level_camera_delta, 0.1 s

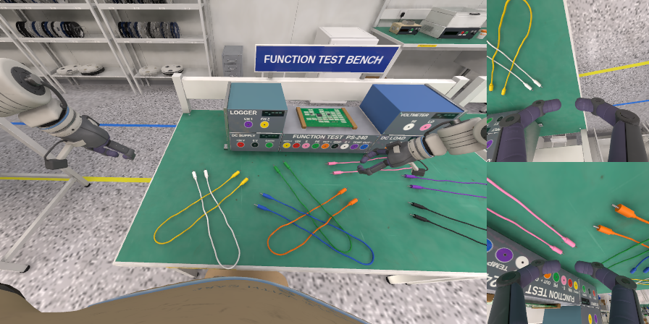R 407 449 363, -41 85 33, -63 0 -77, 19, tips 0 -18 130, 0 17 131. L -335 340 304, 6 96 29, -98 0 20, 19, tips 0 18 130, 0 -17 130. Base. Camera 1384, 0 77 64, 100 0 0

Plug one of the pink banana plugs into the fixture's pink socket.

R499500501500500500501t500500500i500500500 L499501501500500500499t500500500i500500500 B521504534
